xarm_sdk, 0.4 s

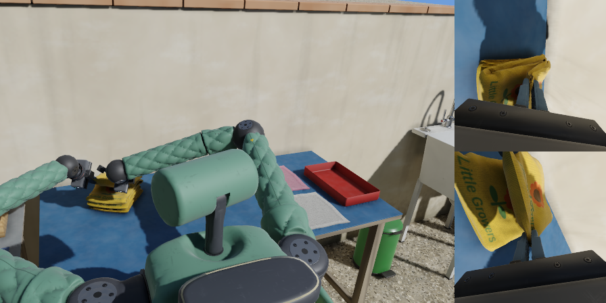R 906 65 919, 71 -23 -66, 59 -31 74, 7. L 973 194 919, 60 -45 -66, 59 -31 74, 7. Base. Camera -551 258 1736, 83 -37 -41, -38 -92 5
right.set_servo_cartesian([906.1, 65.0, 918.9, 131.7, -4.7, 67.8])
right.set_gripper_position(53)
left.set_servo_cartesian([973.3, 194.3, 919.4, 131.7, 4.8, 57.3])
left.set_gripper_position(53)
base.move(0.0, 0.0, 0.0)

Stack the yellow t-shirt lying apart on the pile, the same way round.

right.set_servo_cartesian([880.7, 77.3, 897.2, 129.8, -4.6, 68.0])
right.set_gripper_position(41)
left.set_servo_cartesian([948.0, 206.7, 897.7, 130.0, 4.6, 57.2])
left.set_gripper_position(0)
